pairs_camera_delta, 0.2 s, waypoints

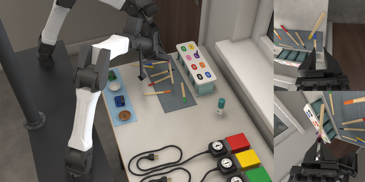R 117 -128 1465, 82 8 56, -57 15 81, 9. L 43 -181 1641, 46 63 62, -31 -54 78, 27. Camera 1171, -5 -66 -75

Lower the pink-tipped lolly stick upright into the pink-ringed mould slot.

R: position x=+8 y=-24 z=+0 rotation rx=+12.9 ry=+5.0 rz=+3.6 grip=-3
